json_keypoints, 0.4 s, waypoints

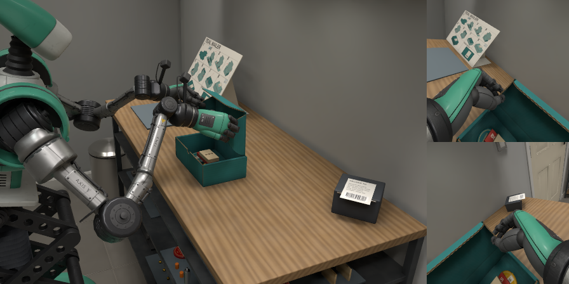R 633 -158 968, 73 46 -50, 55 -84 4, 1, tips 17 38 124, 21 56 126, 4 52 125, -13 49 121, -28 51 110. L 632 60 963, 74 -43 -51, -52 -85 -3, 1, tips 18 -37 124, 22 -55 127, 4 -51 125, -13 -49 121, -28 -49 109. Base. Camera 91 -1202 1452, 38 82 -42, 91 -42 1
{"right": {"points": [544.8, -212.5, 1028.5, 627.0, -148.9, 967.6, 638.5, -166.5, 968.5], "thumb": [17.0, 37.9, 124.0], "index": [20.6, 55.7, 126.0], "middle": [4.2, 52.3, 125.3], "ring": [-12.6, 49.4, 121.1], "little": [-27.6, 50.5, 109.6]}, "left": {"points": [542.6, 112.3, 1024.6, 626.4, 51.5, 963.1, 637.1, 69.1, 963.7], "thumb": [17.6, -37.2, 124.5], "index": [22.1, -54.9, 127.0], "middle": [3.7, -50.7, 124.7], "ring": [-12.7, -48.6, 120.6], "little": [-27.7, -48.6, 109.0]}, "base": [0.0, 0.0, 0.000]}

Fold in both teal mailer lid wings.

{"right": {"points": [506.8, -209.4, 986.7, 596.3, -144.8, 938.6, 607.3, -161.3, 941.0], "thumb": [16.1, 48.1, 120.5], "index": [20.0, 46.7, 122.8], "middle": [4.4, 49.6, 124.3], "ring": [-12.6, 49.2, 121.0]}, "left": {"points": [504.0, 106.0, 982.6, 594.8, 44.3, 933.1, 605.3, 61.1, 935.6], "thumb": [15.0, -48.9, 120.3], "index": [20.5, -42.5, 122.8], "middle": [3.9, -48.8, 123.8], "ring": [-12.7, -48.7, 120.6], "little": [-27.3, -49.4, 109.7]}, "base": [0.0, -0.1, 0.000]}
